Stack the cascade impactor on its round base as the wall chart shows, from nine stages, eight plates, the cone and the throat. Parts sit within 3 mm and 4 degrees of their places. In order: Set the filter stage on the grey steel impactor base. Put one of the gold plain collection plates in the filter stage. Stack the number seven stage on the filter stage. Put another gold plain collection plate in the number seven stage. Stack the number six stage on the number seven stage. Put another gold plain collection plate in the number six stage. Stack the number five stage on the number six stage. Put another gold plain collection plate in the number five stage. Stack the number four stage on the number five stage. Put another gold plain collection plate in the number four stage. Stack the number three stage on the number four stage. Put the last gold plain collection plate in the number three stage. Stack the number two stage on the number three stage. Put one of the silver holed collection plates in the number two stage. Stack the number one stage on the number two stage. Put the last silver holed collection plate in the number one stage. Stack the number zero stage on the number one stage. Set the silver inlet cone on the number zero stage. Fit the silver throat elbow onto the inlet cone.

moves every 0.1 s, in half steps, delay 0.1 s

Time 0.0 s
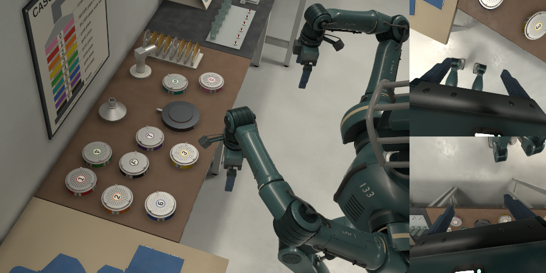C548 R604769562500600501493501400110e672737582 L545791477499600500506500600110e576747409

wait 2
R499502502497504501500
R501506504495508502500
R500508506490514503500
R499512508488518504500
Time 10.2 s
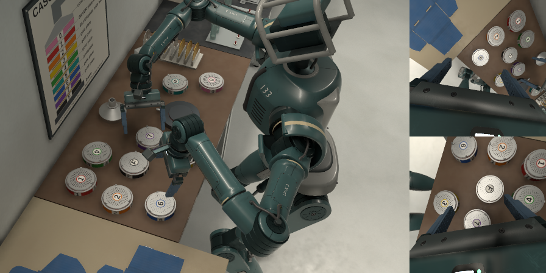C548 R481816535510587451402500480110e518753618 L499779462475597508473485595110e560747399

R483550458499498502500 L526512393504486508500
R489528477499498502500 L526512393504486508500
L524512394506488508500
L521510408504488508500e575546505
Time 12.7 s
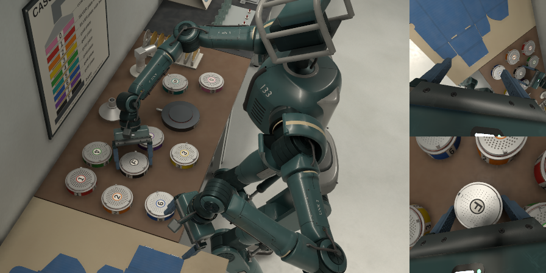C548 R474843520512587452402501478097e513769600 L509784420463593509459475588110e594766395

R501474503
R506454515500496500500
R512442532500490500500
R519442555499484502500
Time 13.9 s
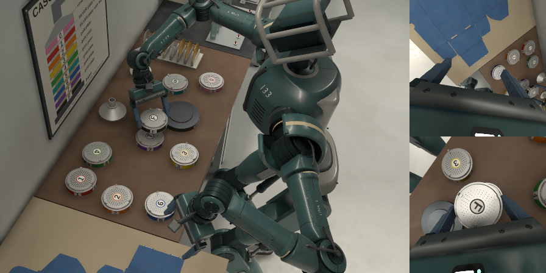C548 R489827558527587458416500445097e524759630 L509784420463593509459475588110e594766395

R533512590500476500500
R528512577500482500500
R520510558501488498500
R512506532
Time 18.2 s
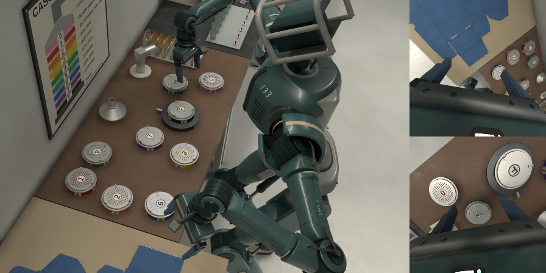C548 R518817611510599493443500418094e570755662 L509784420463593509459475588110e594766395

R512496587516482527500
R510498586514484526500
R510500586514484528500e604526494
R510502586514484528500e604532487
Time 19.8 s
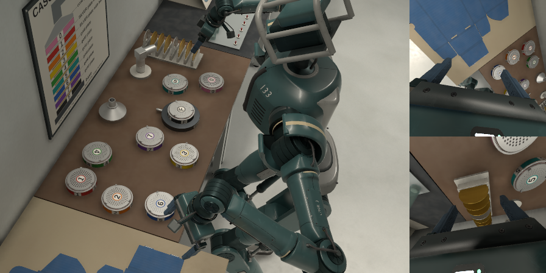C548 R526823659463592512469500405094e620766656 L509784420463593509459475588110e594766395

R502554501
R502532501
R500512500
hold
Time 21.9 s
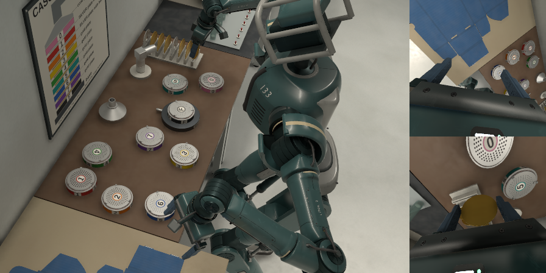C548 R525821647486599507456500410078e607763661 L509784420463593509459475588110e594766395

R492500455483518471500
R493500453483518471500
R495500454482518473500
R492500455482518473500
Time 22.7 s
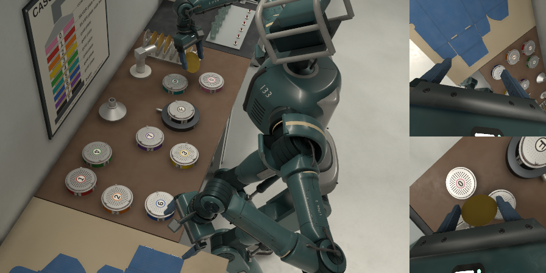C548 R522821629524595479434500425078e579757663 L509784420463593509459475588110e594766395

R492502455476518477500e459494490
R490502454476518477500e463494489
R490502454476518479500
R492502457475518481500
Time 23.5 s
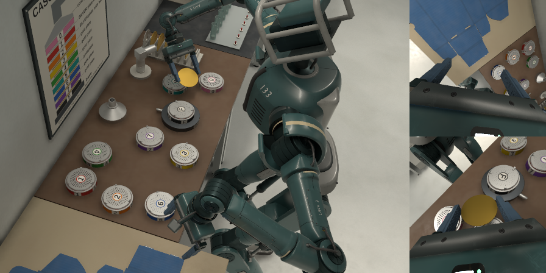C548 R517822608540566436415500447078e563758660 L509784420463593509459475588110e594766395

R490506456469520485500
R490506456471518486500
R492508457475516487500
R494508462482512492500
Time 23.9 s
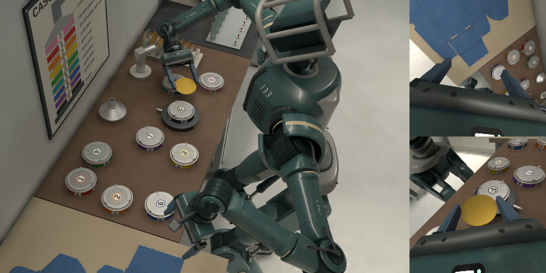C548 R515824599536546419409500459078e560762658 L509784420463593509459475588110e594766395

R495506477489506496500
R498502493496502499500
R500500500
hold
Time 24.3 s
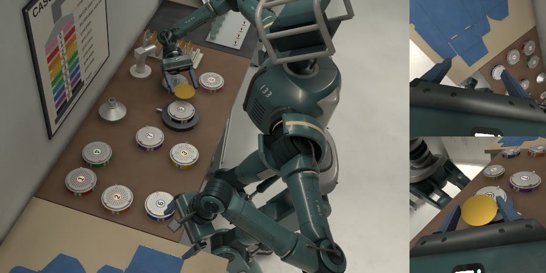C548 R514825595534539414407500463078e558765657 L509784420463593509459475588110e594766395

R499500496
R497502467
R492504438499500497500e469502485
R492506432
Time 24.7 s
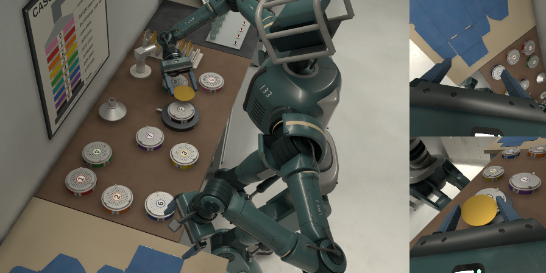C548 R514825590534539414407500463078e557765657 L509784420463593509459475588110e594766395

R492508442
R497514461
R497516478
R499518491
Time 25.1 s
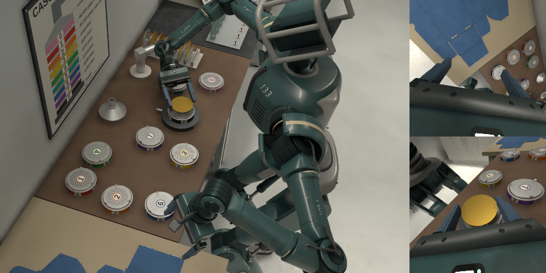C548 R512827579535538414407501463078e551766654 L509784420463593509459475588110e594766395

R499516497
R499512502
R500508500
R500506500
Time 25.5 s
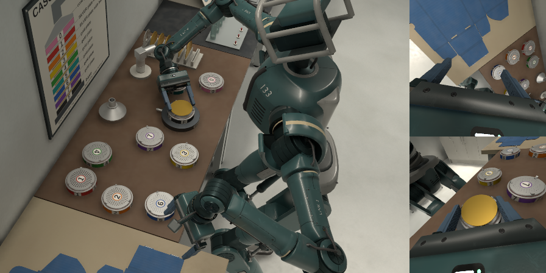C548 R512831578534538414407501463078e550768653 L509784420463593509459475588110e594766395

hold
hold
hold
R500500500500500500516
hold
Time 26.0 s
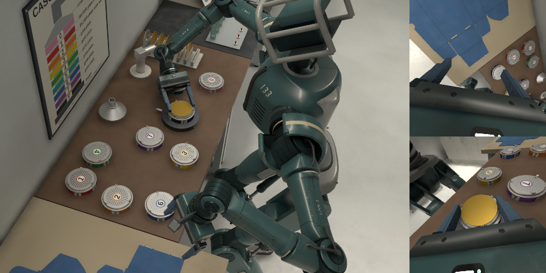C548 R512831578534538414407501463078e549768652 L509784420463593509459475588110e594766395

hold
hold
hold
hold
R500484500
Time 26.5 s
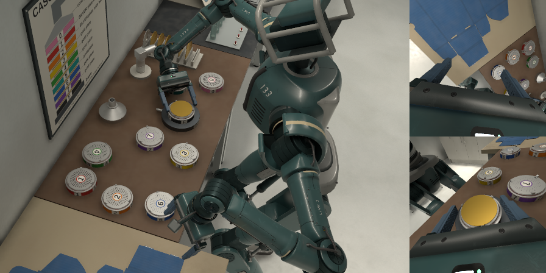C548 R512831578534538414407501463094e549768652 L509784420463593509459475588110e594766395

R499470497502500501516
R484472484509498503500
R471482469519496507500
R463490460524494510500e459468477
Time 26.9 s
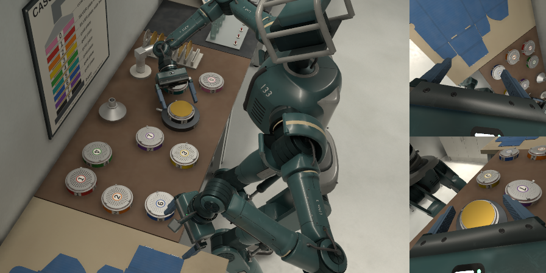C548 R510826576534543417407501462110e549766653 L509784420463593509459475588110e594766395

R463498460527494514500
R461502459531496515500
R463504460531496515500
R463504460529494514500
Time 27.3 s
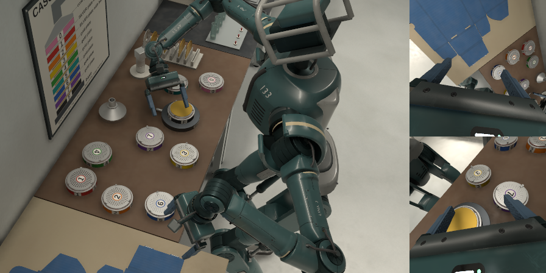C548 R502826567532563429409501459110e540760647 L509784420463593509459475588110e594767395

R463508460529494514500
R461510459530496517500
R462510462528496516500
R467510465523496512500
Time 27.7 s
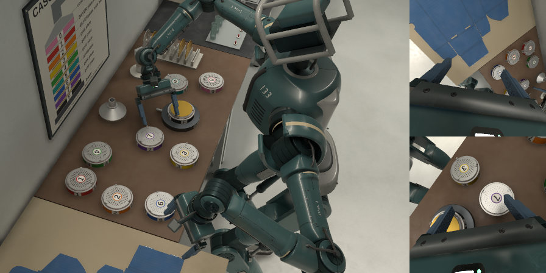C548 R493828559527580447411500455110e529753636 L509784420463593509459475588110e594766395

R474508472516496510500
R486506485509498505500
R495502496
hold
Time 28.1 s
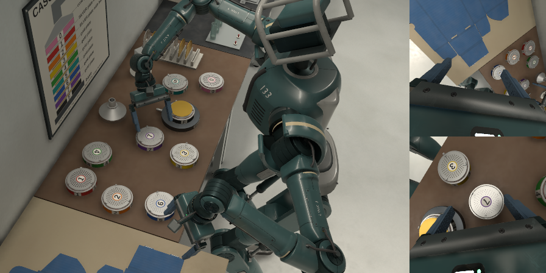C548 R489829554524587456412500453110e523750627 L509784420463593509459475588110e594767395

hold
R490520486
R482542473
R484556478e478528465
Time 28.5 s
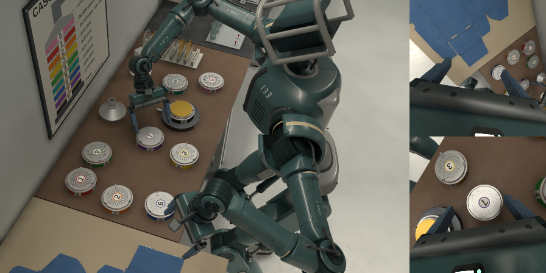C548 R487832552524587456412500453110e522751626 L509784420463593509459475588110e594767395

R493556491e488526479
R499544497e493526489
R500528500
R498510499
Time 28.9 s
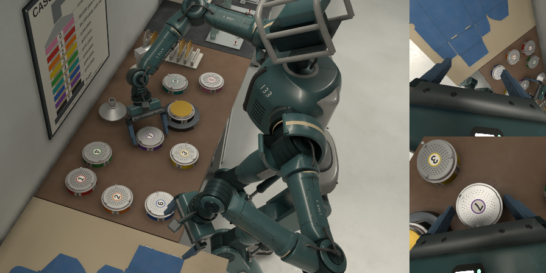C548 R486842550524586456412501453110e519757620 L509784420463593509459475588110e594766395

hold
R500500500
R500500500502500501478
hold
hold
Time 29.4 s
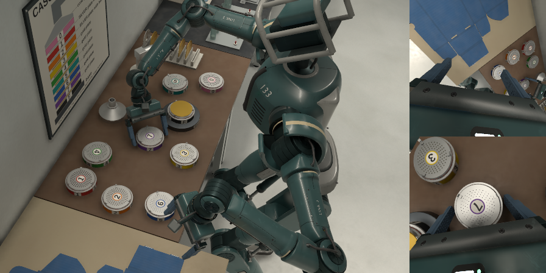C548 R486843550523587456412500453110e518758620 L509784420463593509459475588110e594766395

hold
hold
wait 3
R500490500
R501476503
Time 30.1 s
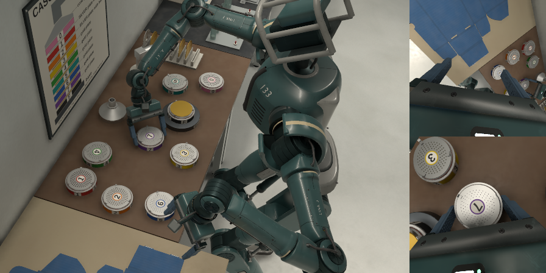C548 R486843550523587457412500453097e518758620 L509784420463593509459475588110e594766395

R506454513500494500500
R511438529500484500500
R520436551500476500500
R529444569500472500500
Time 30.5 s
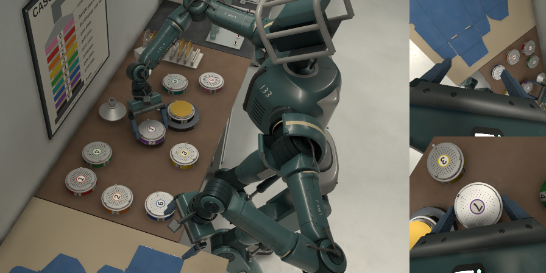C548 R487835553526587458414500449097e520753623 L509784420463593509459475588110e594766395

R535458584501470498500e534474548
R536470586501470498500e535484546
R531486574501476498500e531490538
R523498557501484498500
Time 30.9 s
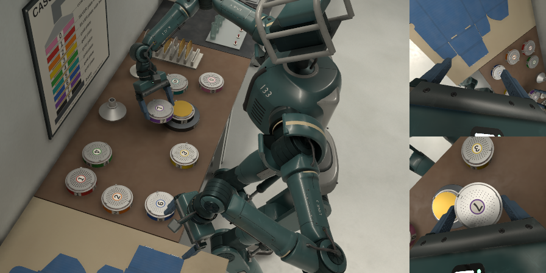C548 R494825569534587465427501432097e528748633 L509784420463593509459475588110e594766395

R513500530501492498500
R505500510500496500500
hold
hold
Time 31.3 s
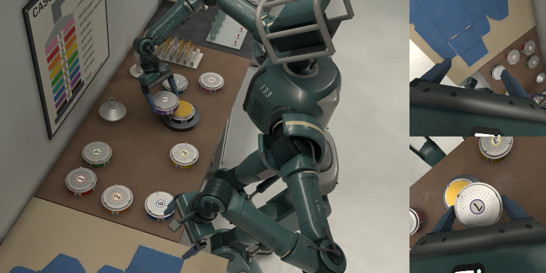C548 R497825577537587467433501426097e531747637 L509784420463593509459475588110e594766395

R530502504
R559504508
R564504510
R552504508
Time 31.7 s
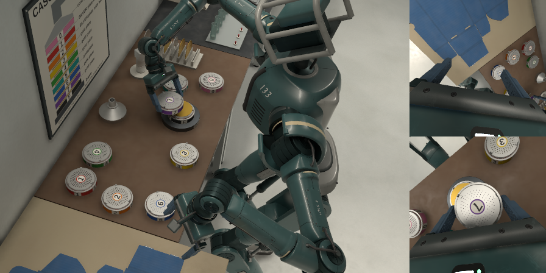C548 R504826578537587468433501426097e534747641 L509784420463593509459475588110e594766395

R535510504
R520516503
R508522501e502518505
R502522501e497524501
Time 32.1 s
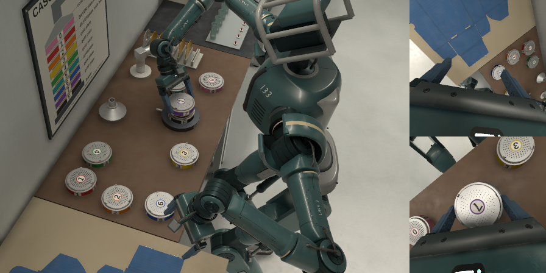C548 R512828579537587468433501426097e539748645 L509784420463593509459475588110e594766395

R500520500
R500514500
R500508500
hold
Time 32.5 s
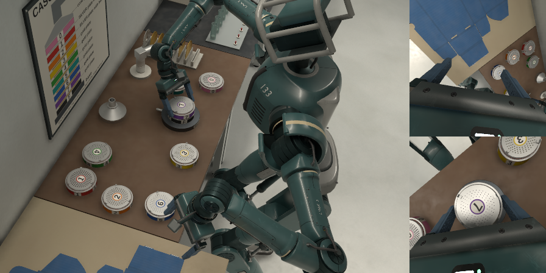C548 R512832579537587468433501426097e538751645 L509784420463593509459475588110e594766395

hold
R500500500500500500513
hold
hold
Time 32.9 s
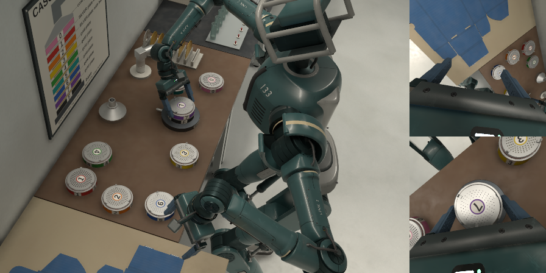C548 R512833579537587467433501426101e538752645 L509784420463593509459475588110e594766395

hold
hold
hold
R500472500
R500444506502500501484
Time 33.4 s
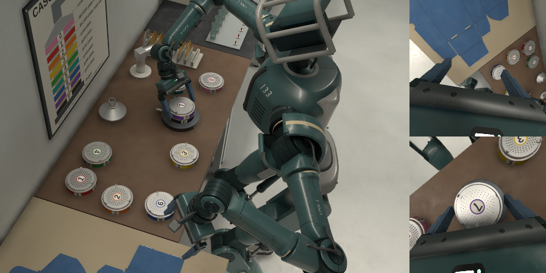C548 R512832579537587467433501426110e538752645 L509784420463593509459475588110e594766395

R503436535506496506500
R506444568512492515500
R508460587516488520500e569472541
R508474594519484525500
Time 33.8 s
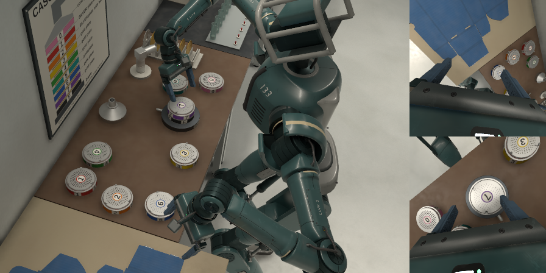C548 R513821586533590472435501424094e546746650 L509784420463593509459475588110e594766395

R508484594520484528500
R507488596522484529500e585528542
R506492599520484528500e586534534
R506496599520484528500
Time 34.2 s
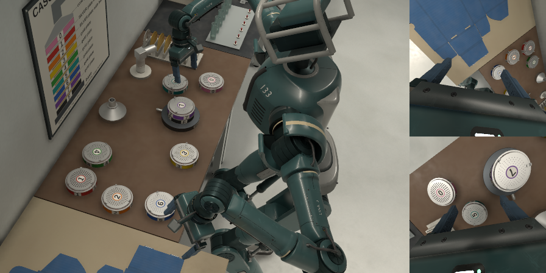C548 R515816609514599491445500416094e563747659 L509784420463592509459475588110e594766395

R507498597517484529500
R506498599517484531500
R508502600517484531500
R507504597516484533500
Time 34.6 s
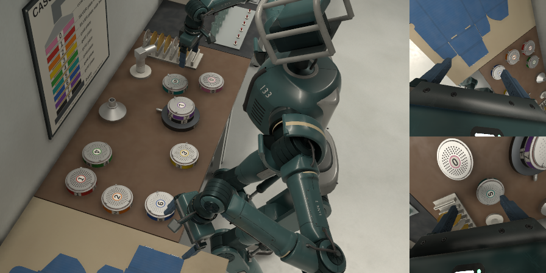C548 R517816631492600504455500411094e584757664 L509784420463593509459475588110e594766395

R504506599514486532500
R505510597513486530500
R504512586510488525500e576542476
R504510569509492518500
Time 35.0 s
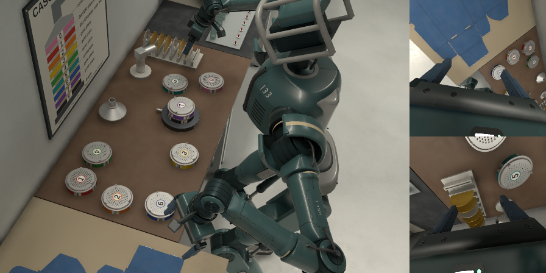C548 R518817649471595511464500407094e607768661 L509784420463593509459475588110e594766395

R501506539505496510500
R502504513
hold
hold
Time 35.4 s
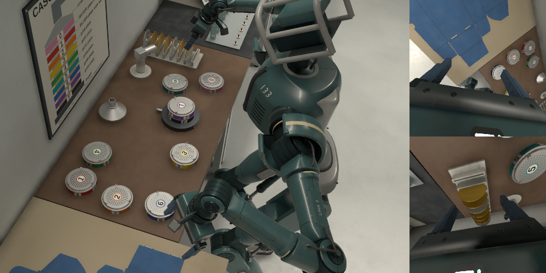C548 R519819659463592513468500405094e614773658 L509784420463593509459475588110e594766395

hold
R501520511499500497500
R502542520
R502564518
R502570507500500500496e494476506
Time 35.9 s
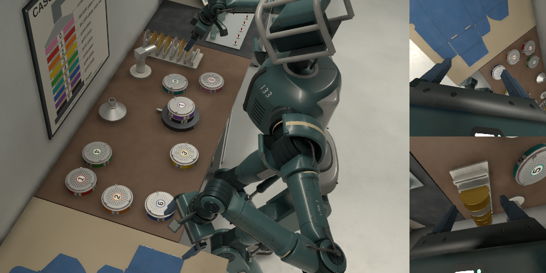C548 R519823661464592512468500405094e614772658 L509784420463593509459475588110e594766395

R501554503e491472507
R500530500e492482506
R500512500e495492502
hold
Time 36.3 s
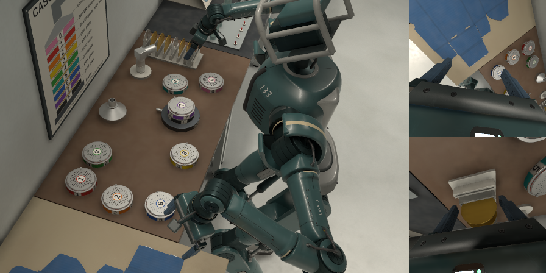C548 R519834662464592513468500405090e612768659 L509784420463593509459475588110e594766395

hold
R500500500498500499482
hold
hold
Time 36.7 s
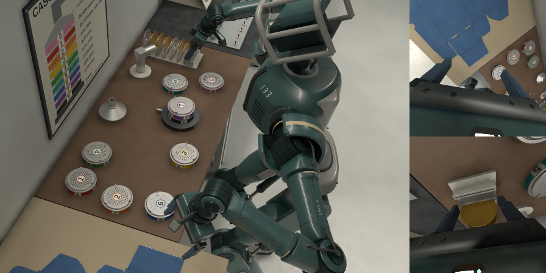C548 R520835662464593512468500405081e612767660 L509784420463593509459475588110e594766395

Re497494501
hold
R500500500500500500493
R501500498500500500504
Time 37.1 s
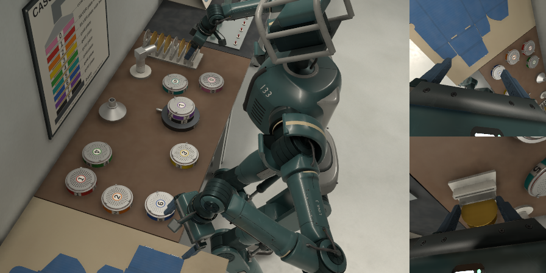C548 R519835662464593512468500405078e612766660 L509784420463593509459475588110e594766395

hold
hold
hold
hold
R500488500
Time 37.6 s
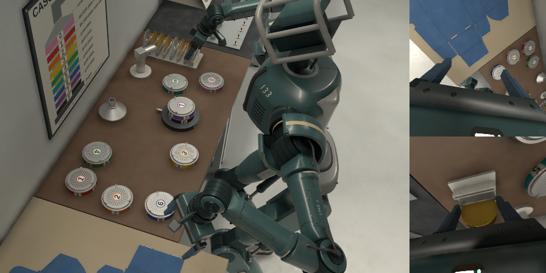C548 R519835662464593512468500405078e612766660 L509784420463593509459475588110e594766395

R500472500
R500454500
R499442496501500498500
R498448474498504489500
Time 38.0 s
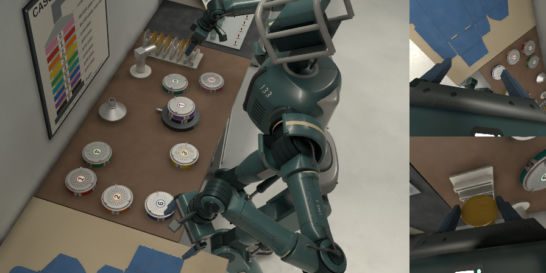C548 R519829662464593512468500405078e613766659 L509784420463593509459475588110e594766395

R497464453493510478500
R496480446489514471500
R496488450487514470500
R497492453487516470500
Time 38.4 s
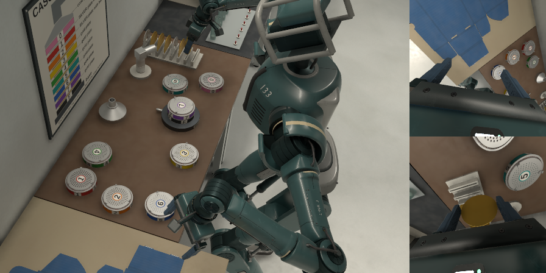C548 R519820652481598508461500408078e605763662 L509784420463593509459475588110e594766395

R497494453485516469500
R497494453485514469500
R497496453485514469500
R497496453483516471500
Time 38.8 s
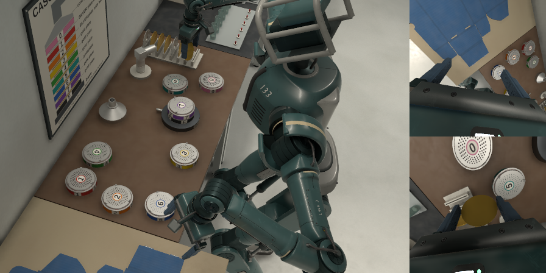C548 R518819642503600499451500413078e590759664 L509784420463593509459475588110e594766395

R497496453482516473500
R495498454482514473500
R495498454480514472500
R495498452479516474500e451486489
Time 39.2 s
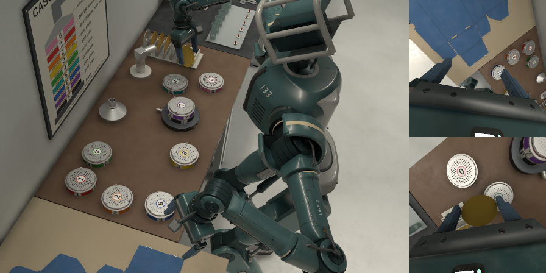C548 R517818632523596484441501419078e577756663 L509784420463593509459475588110e594766395

R497498453479516474500e455490489
R495498454479516476500e458494488
R495500454477516475500
R495498454476516477500
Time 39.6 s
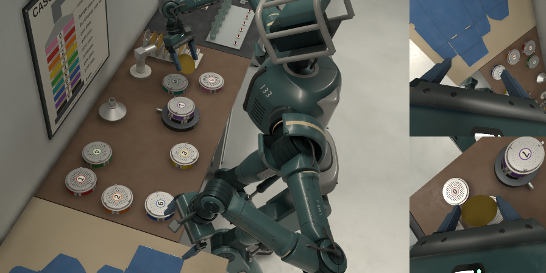C548 R516818621538586465432500427078e566754661 L509784420463593509459475588110e594766395

R497500454476514477500
R495502454476514477500
R495502454476516477500
R495502454474516478500
